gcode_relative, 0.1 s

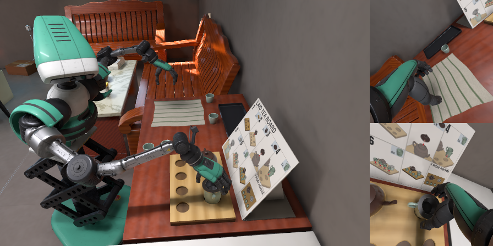R 746 -197 101, -3 12 -99, 100 -5 -4, 87, tips 15 -4 124, 21 98 125, 4 97 125, -12 98 122, -27 95 106. L 400 393 209, 0 0 -100, -97 -23 0, 74, tips 15 -2 124, 21 -91 125, 3 -91 125, -12 -92 122, -27 -91 108. Base. Camera 833 -862 803, -22 81 -55, 97 23 -4

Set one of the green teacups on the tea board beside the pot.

T1 G91 G1 X-13.2 Y-10.2 Z9.8 A0.0 B0.0 C-1.0 S77.2
T1 M100 (thumb) 0.0 -0.2 1.0
T1 M100 (index) 0.0 1.6 1.0
T1 M100 (middle) 0.0 2.4 0.1
T1 M100 (ring) 0.0 -2.8 -0.9
T2 G91 G1 X12.4 Y12.0 Z-6.2 A0.0 B0.0 C0.5 S74.0
